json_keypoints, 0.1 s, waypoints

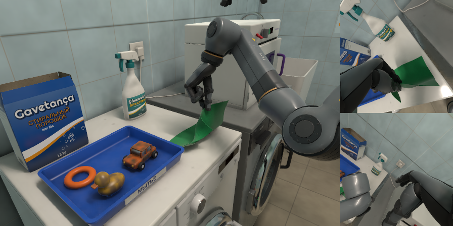R 501 35 417, 0 0 -100, 100 0 0, 96, tips 17 -13 122, 29 106 123, 6 107 125, -18 107 121. L 532 185 119, -36 11 -93, -91 -25 33, 0, tips 15 -38 125, 24 -52 125, 6 -45 64, -14 -43 56. Camera 212 734 396, 59 -69 -43, -77 -63 -4
{"right": {"points": [500.6, 34.8, 536.9, 442.6, 34.8, 416.9, 558.6, 34.8, 416.9], "thumb": [16.8, -12.7, 121.9], "index": [29.1, 106.0, 123.5], "middle": [5.6, 107.0, 124.6], "ring": [-18.0, 106.8, 121.1]}, "left": {"points": [575.6, 172.1, 230.0, 522.8, 182.3, 122.2, 541.0, 187.3, 115.6], "thumb": [14.5, -38.5, 125.0], "index": [23.9, -51.9, 125.3], "middle": [5.6, -44.9, 63.5], "ring": [-13.6, -43.2, 56.1]}}

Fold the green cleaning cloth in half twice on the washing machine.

{"right": {"points": [500.4, 35.0, 536.5, 442.3, 34.9, 416.5, 558.3, 35.0, 416.5]}, "left": {"points": [578.1, 171.8, 231.8, 520.9, 184.0, 126.6, 538.9, 188.7, 119.3], "thumb": [17.6, -52.2, 121.3], "index": [23.0, -39.1, 120.7], "middle": [5.6, -45.0, 63.6], "ring": [-13.4, -42.8, 56.3]}}
